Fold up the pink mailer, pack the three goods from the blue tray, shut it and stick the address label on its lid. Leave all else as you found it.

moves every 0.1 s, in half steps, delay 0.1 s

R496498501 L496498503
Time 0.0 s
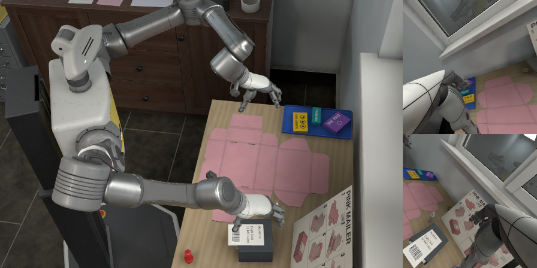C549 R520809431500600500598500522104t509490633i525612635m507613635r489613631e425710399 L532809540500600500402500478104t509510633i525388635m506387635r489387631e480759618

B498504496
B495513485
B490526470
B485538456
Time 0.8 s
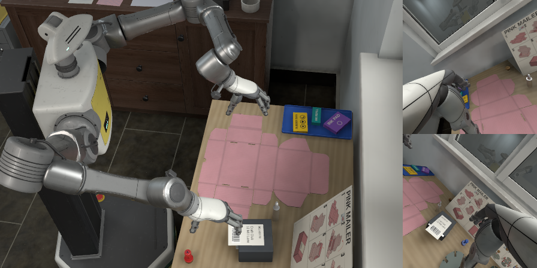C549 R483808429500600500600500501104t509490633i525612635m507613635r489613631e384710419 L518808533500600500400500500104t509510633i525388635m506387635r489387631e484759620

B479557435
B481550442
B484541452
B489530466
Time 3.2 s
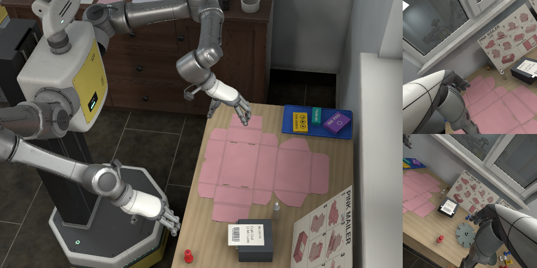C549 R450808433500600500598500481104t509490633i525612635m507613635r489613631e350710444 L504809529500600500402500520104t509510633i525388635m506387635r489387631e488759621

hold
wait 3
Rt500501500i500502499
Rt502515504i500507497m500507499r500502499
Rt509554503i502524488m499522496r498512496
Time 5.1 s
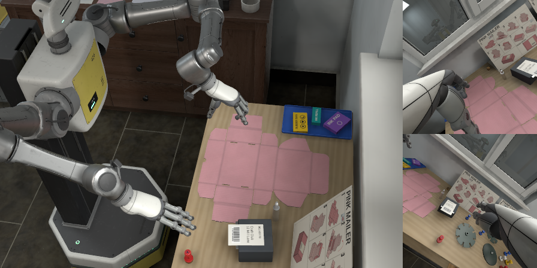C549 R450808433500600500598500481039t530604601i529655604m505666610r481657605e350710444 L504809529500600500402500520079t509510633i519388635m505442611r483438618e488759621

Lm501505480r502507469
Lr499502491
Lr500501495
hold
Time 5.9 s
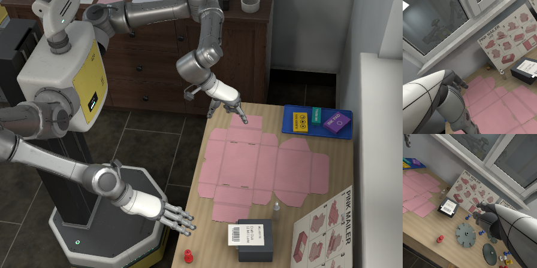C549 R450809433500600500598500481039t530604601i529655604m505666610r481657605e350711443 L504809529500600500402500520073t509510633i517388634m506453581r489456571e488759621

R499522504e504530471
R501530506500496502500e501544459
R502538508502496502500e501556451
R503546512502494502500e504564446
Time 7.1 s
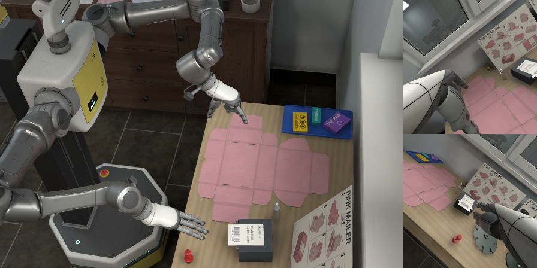C549 R457841446494600503600507496039t530604601i529655604m505666610r481657605e358762414 L504809529500600500402500520073t509510633i517388634m506453581r489456571e488759621

R537560584500486498500
R539554592500486498500
R540546600499486496500e570642511
R540540606499484494500e571644525
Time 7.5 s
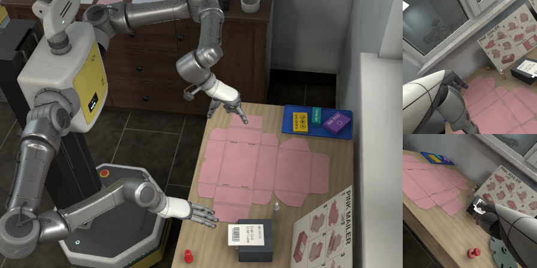C549 R465854464494600502600506506039t530604601i529655604m505666610r481657605e371791413 L505809529500600500402500520073t509510633i517388634m506453581r489456571e488759621

R539532610501486494500e572638537
R535522613500486492500e575628551
R532512616500488492500e574616559
R527504615498488492500e574604566
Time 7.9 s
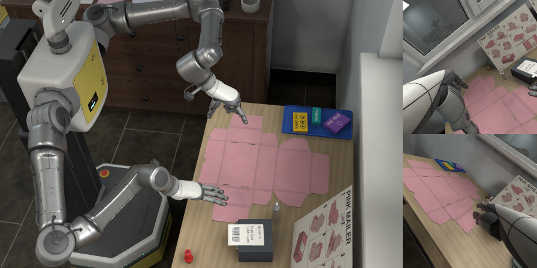C549 R473860486499600502599501516039t530604601i529655604m505666610r481657605e385818423 L505809529500600500402500520073t509510633i517388634m506453581r489456571e488759621

R524496611499490494500e573594572
R519492606501490494500e566582576
R516486599501492494500e559570575
R510484590501492494500e553558572
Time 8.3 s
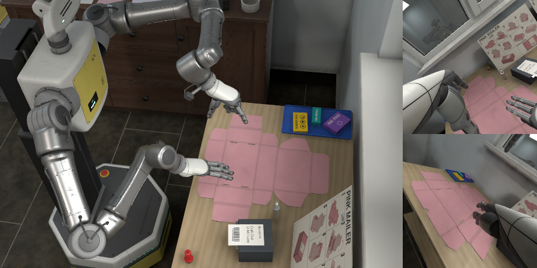C549 R479860509503600502597497523039t530604601i529655604m505666610r481657605e399836438 L505809529500600500402500520073t509510633i517388634m506453581r489456571e488759621

R508480582501494494500e548548569
R504480573501494494500e540540563
R501482561e535532556
R501484549502496498500e526524545
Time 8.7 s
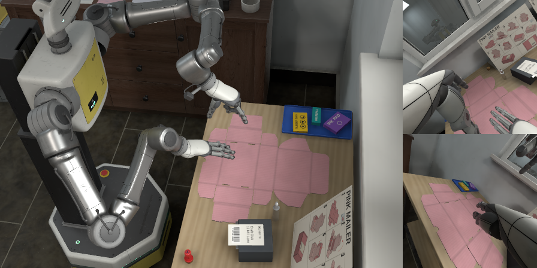C549 R480857523506600502596493527039t530604601i529655604m505666610r481657605e406843448 L504809529500600500402500520073t509510633i517388634m506453581r489456571e488759621

R500486537e520516535
R497490525500498498500e513510524
R497494513
hold
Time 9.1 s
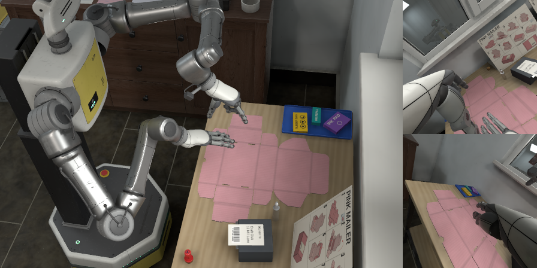C549 R481854531508600503595492529039t530604601i529655604m505666610r481657605e411847457 L505809529500600500402500520073t509510633i517388634m506453581r489456571e488759621

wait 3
R498498502
hold
R497498503
hold
R498498502
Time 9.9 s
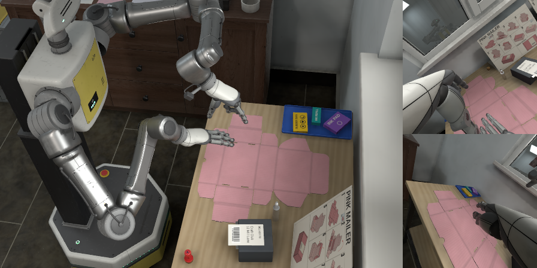C549 R481854532508600503595492529039t530604601i529655604m505666610r481657605e411847457 L504809529500600500402500520073t509510633i517388634m506453581r489456571e488759621

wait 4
L494502499497498503500
L484508493492496510500e502512500
L475514487486492519500e502516502
L465518481478488529500e503520503
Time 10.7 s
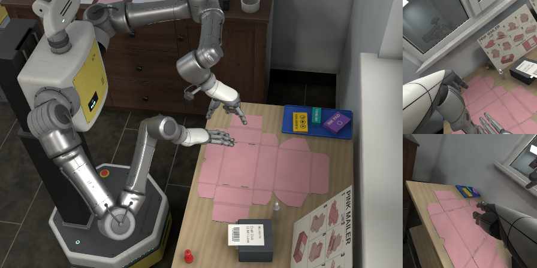C549 R481854532508600503595492529039t530604601i529655604m505666610r481657605e411847457 L503809528497600498402497518073t509510633i517388634m506453581r489456571e488760621

L456522475473482537500e503528505
L446520469467476546500e504532507
L438516462463470557500e503534514
L435506457459462566500e503540512
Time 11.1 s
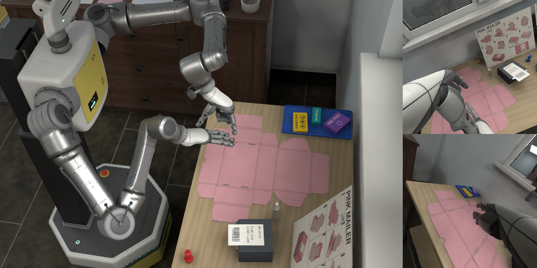C549 R481854532508600503595492529039t530604601i529655604m505666610r481657605e411847457 L492814520469592474405470507073t509510633i517388634m506453581r489456571e489766622

L436494453458454577500e502550518
L444478451458446589500e502554518
L456462450460436599500e500558518
L476446448463428611500e498562519
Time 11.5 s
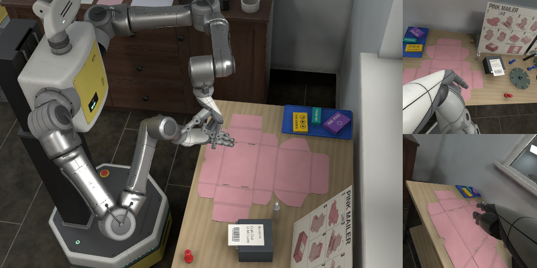C549 R481854532508600503595492529039t530604601i529655604m505666610r481657605e411847457 L479810508443552436436423493073t509510633i517388634m506453581r489456571e489775625

L502432444465424620500e497562513
L539412442462422627500e494566511
L578402444462418635500e493562506
L618410458462416644500e492562502
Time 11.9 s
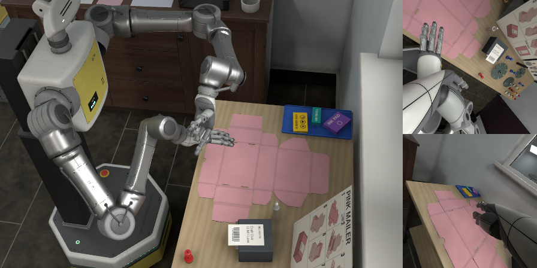C549 R481854532508600503595492529039t530604601i529655604m505666610r481657605e411847457 L483792495471491405520402503073t509510633i517388634m506453581r489456571e489786627

L655436480466414651500e490562502
L683474505467414659500e488566503
L697520530468416663500e486568501
L698572551469418667500e484568500
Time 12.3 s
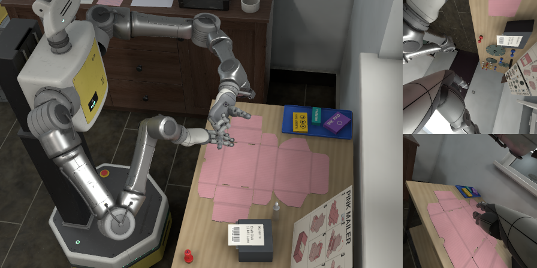C549 R481854532508600502595492529039t530604601i529655604m505666610r481657605e411847457 L520782492551483416580472554073t509510633i517388634m506453581r489456571e487797628

L681612559469418667500
L650636547469420665500
L610642525468420661500
L574638512471418650500e492518428
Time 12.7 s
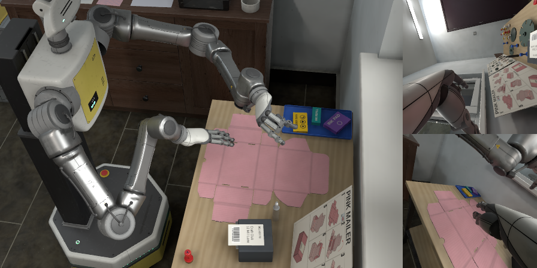C549 R481854532508600502595492529039t530604601i529655604m505666610r481657605e411847457 L556808503570552451516556582073t509510633i517388634m506453581r489456571e485805623

L554618529481418621500e492512436
L549586563498424582500e494508456
L544562591510432557500e494506475
L533548601517440548500e498502480
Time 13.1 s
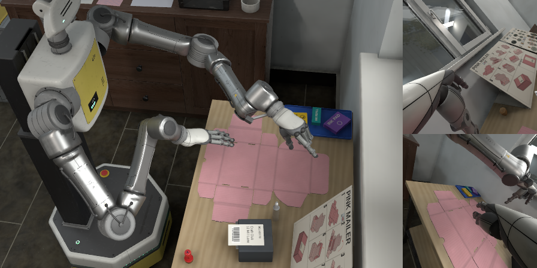C549 R481854532508600503595492529039t530604601i529655604m505666610r481657605e411847457 L567833512533590472432543560073t509510633i517388634m506453581r489456571e483807614

L517544597518446543500e496502482
L503540587517452541500e498500480
L490536578516458537500e498500482
L482530569514462534500e499498484
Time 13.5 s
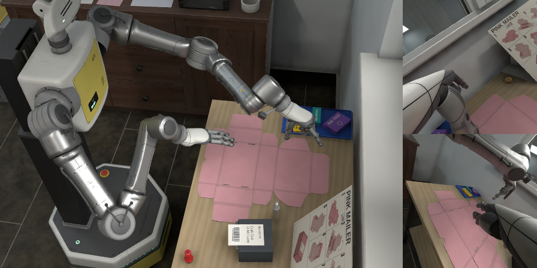C549 R481854532508600502595492529039t530604601i529655604m505666610r481657605e411847457 L569843532509599490406512533073t509510633i517388634m506453581r489456571e483808612

L478526560513468530500e499498484
L479520552512474528500e499496484
L480516541511480522500e500496484
L482508529508486517500e499496488
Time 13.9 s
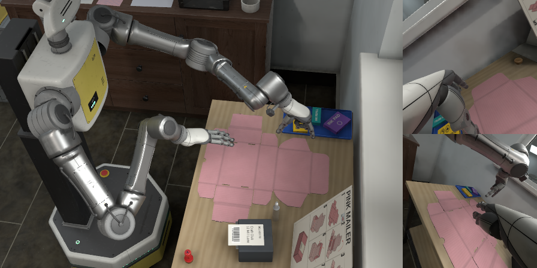C549 R481854532508600502595492529039t530604601i529655604m505666610r481657605e411847457 L564848544490599498401490512073t509510633i517388634m506453581r489456571e483808611

L486506519506490511500
L490502512
L495498505502498502500
hold
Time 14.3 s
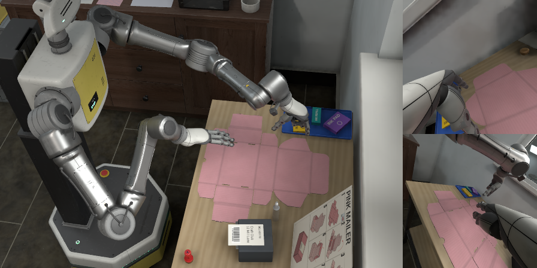C549 R481854532508600503595492529039t530604601i529655604m505666610r481657605e411847457 L562850547483599501402483505073t509510633i517388634m506453581r489456571e483808611

hold
hold
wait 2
L497496503
hold
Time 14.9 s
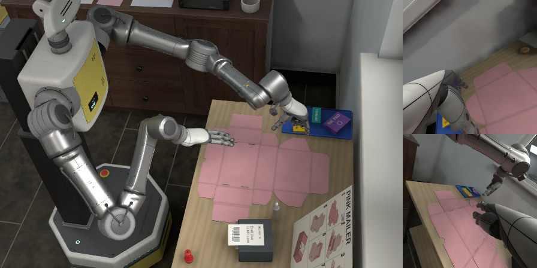C549 R481854532508600503595492529039t530604601i529655604m505666610r481657605e411847457 L562849547483599501402483505073t509510633i517388634m506453581r489456571e483808611

L497496503
hold
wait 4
R498534500 L497506503t501495501i500508501
R498570500 L497512503t501491501i499512501
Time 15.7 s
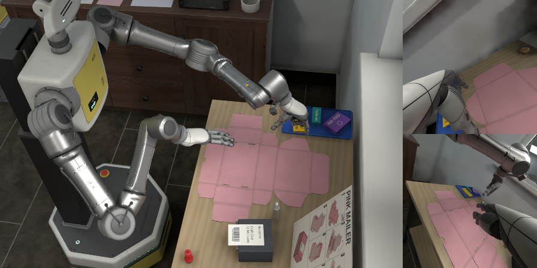C549 R481854532508600503595491529039t530604601i529655604m505666610r481657605e410848457 L562849547483599501402483505073t509510633i517388634m506453581r489456571e483809611

R498588500 L498516500t502489501i500513501
R498586502500500498500 L498514500t502490500i500511499
R498586502 L498516502t502491499i500510496
R498580502 L497516503t502491496i500510492
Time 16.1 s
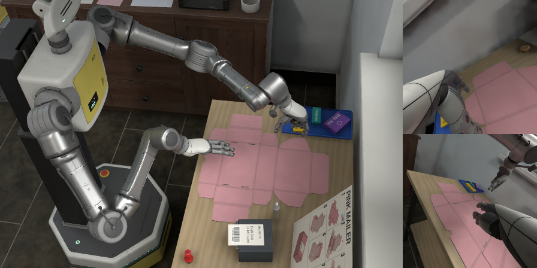C549 R481872532508600502595492529039t530604601i529655604m505666610r481657605e400854458 L562853547483599501402483505051t511497634i517405635m506453581r489456571e482810611

R498552500 L497516503t502490493i499510490
L498516500t502490490i500509492
L498516500t502490492i500504496
L498516502t501497496i501502499
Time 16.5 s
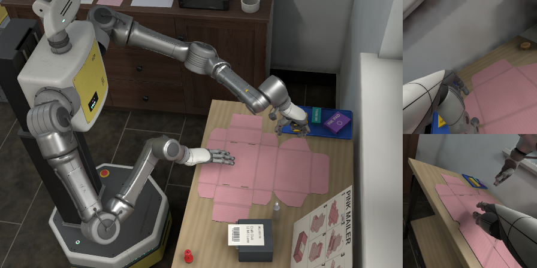C549 R481881532508600502595491529039t530604601i529655604m505666610r481657605e396856459 L562857547483599501402483505031t514484625i516418624m506453581r489456571e481812610

R498498502 L497516503t500499498i500501500
L496516501t500500499
L498516500t501498499
L498516500t499500502i500502500
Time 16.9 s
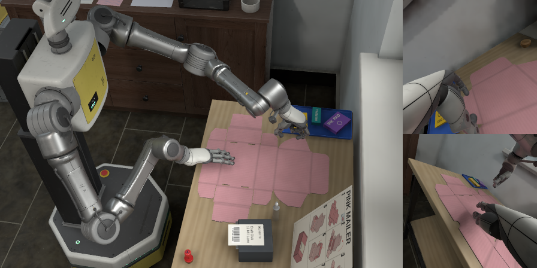C549 R481881532509600502595491529039t530604601i529655604m505666610r481657605e396856459 L562861547483599501402483505029t514481622i517420624m506453581r489456571e480814610

L498516502t500496501i501506499m500500498r500500499
L497516503t500498500i500499500m500500499r500500501
L498514502t500497498i500502499r500500499
L498514500t500500499i499497500m500500501r500500501
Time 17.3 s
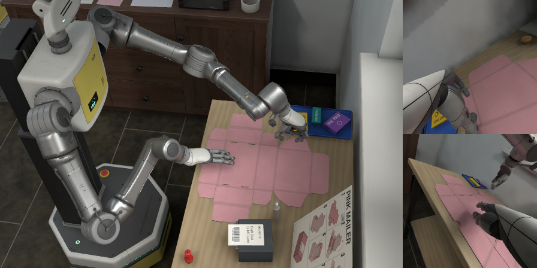C549 R481881532509600502595491529039t530604601i529655604m505666610r481657605e396856459 L562864548483599501402483505025t515478623i517422623m506453579r489456571e480815610

L497516503500500502500i500498500
L497518503
L498516502
L498516500
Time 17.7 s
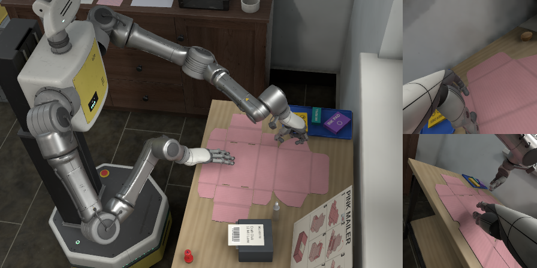C549 R481881532509600502595491529039t530604601i529655604m505666610r481657605e396856459 L562868548482598501402482505026t515478622i517420623m506453580r489456572e479816609

L496516501
L496514501
hold
L498500502
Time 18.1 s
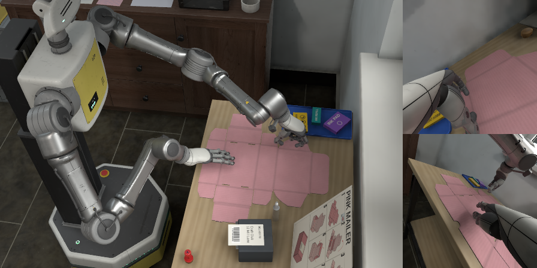C549 R481881532509600502595491529039t530604601i529655604m505666610r481657605e396856459 L562871548482598501402482505026t515478622i517420623m506453580r489456572e478817608

L498498502
hold
R498502500
R498516500
R498532500e490504500
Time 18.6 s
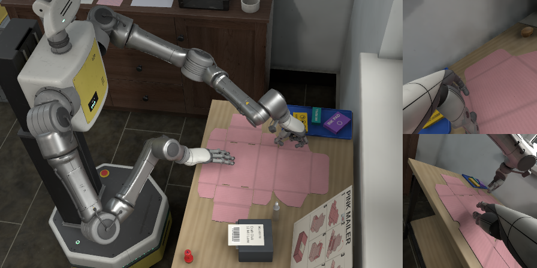C549 R481882532509600502595491529039t530604601i529655604m505666610r481657605e396856459 L562872548482598501402482505026t515478622i517420623m506453580r489456572e478817608

R498534502e490504500
R498528500
R498522502
R498522500t500501500
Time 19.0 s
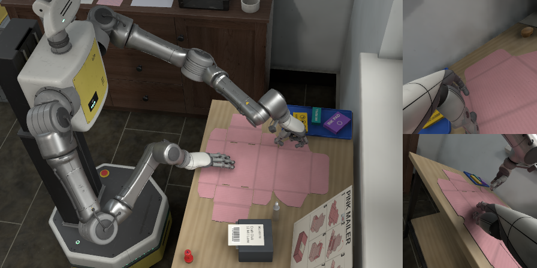C549 R481888532509600502595491529039t531605600i529655604m505666609r481657605e394857459 L562872548482598501402482505026t515478622i517420623m506453580r489456572e478817608

R498518500
Rt499497505i500500501m500497504
Rt498494507m500496505
Rt498493508
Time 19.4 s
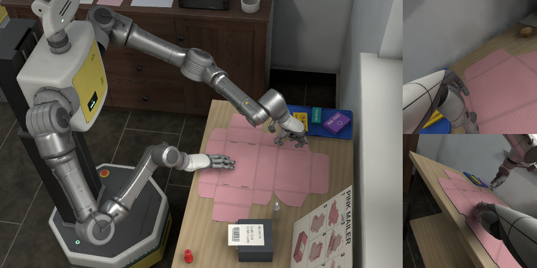C549 R481889532511599504595488529036t532609595i529656604m505668607r481657605e391858460 L562872547482598501402482505026t515478622i517420623m506453580r489456572e478817607

R498512500i500501499m500495505
R498518500t497490511i499501499m500495506r500499501
R494526501t498492510m500495506
R480526504i500499501
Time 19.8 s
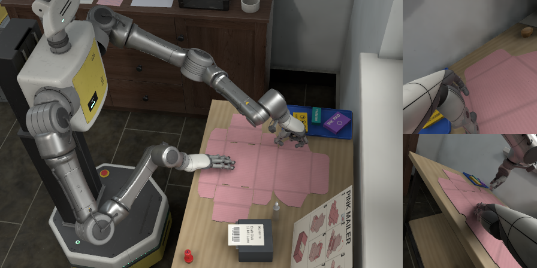C549 R481890532513599504595487529036t532609595i529656603m505668607r481657605e390858460 L562871548482598501402482505026t515478622i517420623m506453580r489456572e478817607

R463524508t497490512m500493508
R449518511t497488514i500497503m500492509r500497503
R443518510t497489513i501498502m501491510
R442518509t497488515i501498502m501491511
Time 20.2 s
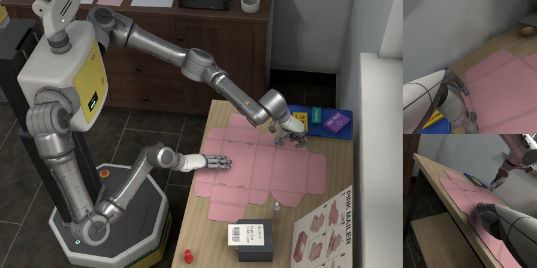C549 R475890534514599504595486528036t532610593i528656603m504669606r480658603e384860461 L562872548482598501402482505026t515478622i517420623m506453580r489456572e478817608

R446520506t496486517i501498502m501490511r501497504
R455520489t496485518m502489512
R463520473t496484518i501497503r501496504e485486470
R473520459t496484518m502488513r501496504e488478462
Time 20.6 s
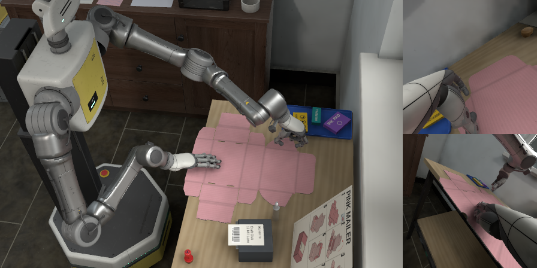C549 R466890533514599504595485529036t532610594i529656604m504668607r480657604e377860458 L562872548482598501402482505026t515478622i517420623m506453580r489456572e478817608

R480520455t496484518e492478463
R488516472t496485517i500498503m501487513r501496504
R494510493t496485517i499498503m500487513r500496504
Rt496485517i499498502m500487513r500498503
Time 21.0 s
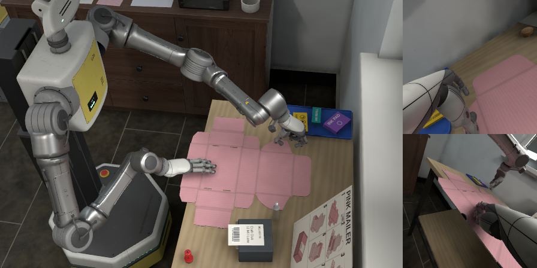C549 R463890528514599504594485530037t531608596i530654605m506667609r482655606e375857454 L562872548482598501402482505026t515478622i517420623m506453580r489456572e478817607

Rt496485517i499500500m500488512
Rt496484517
Ri499501499
Rt495482518i500501499r499500500 L498504502
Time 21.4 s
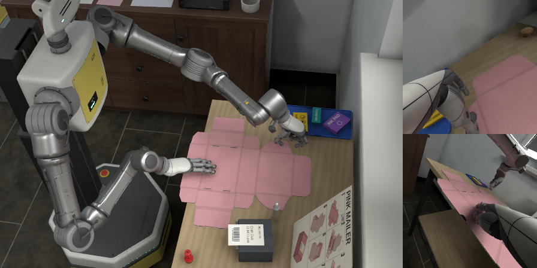C549 R464889528513599504595486529036t531607598i529654606m505665611r481654608e375858454 L562872548482598501402482505026t515478622i517420623m506453580r489456572e478817607

R495522497t495481518r500500499 L496524509
R495526497i500501499m499490510r500501499 L493544516500496500500
Rt495480518r500502498 L493546514
Rt495480519m499491510r500502498 L495534507
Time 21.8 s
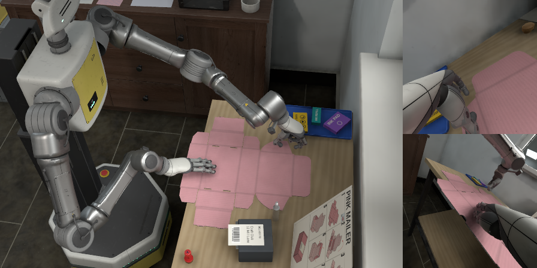C549 R464889528514599505595485529036t531607598i529655605m505665611r481655607e375858454 L561878550482598501402482504026t515478622i517420623m506453580r489456572e477821608

Rt495481518 L494516501
Rt494476521m499491509 L488506503
Rm499490510 L484502503
Rt494476522 L485502505i500500501
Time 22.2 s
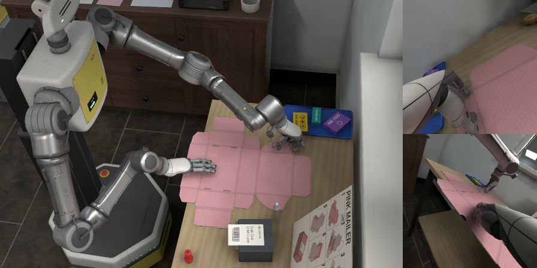C549 R464889528514599505594485529037t531607598i529655605m505665612r481656605e375858454 L559881550482598501402482503026t515478622i517420623m506453580r489456572e476823610

Rt494475522m499492508 L487502505
Rt494477520 L486500503
Rt495478520 L488492503499500506500
Rt494477521 L490482502501500512500i500505500
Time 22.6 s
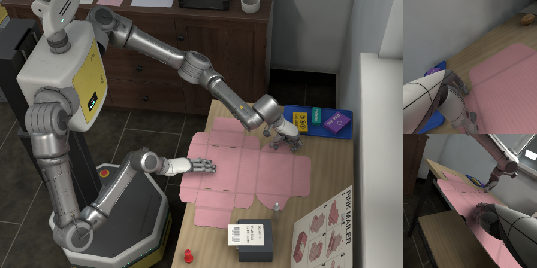C549 R464889528514599505594485529037t531606599i529655605m505664612r481656605e375858454 L557880550483599501402483504028t515479622i517416624m506453580r489456572e475824612

Rm499493507 L492470502501500516500e516468490
L492460500500500518500i500509499
Rm499493506 L488454503500500520500i501512498
R495526497 L484450503499500525500i502514497
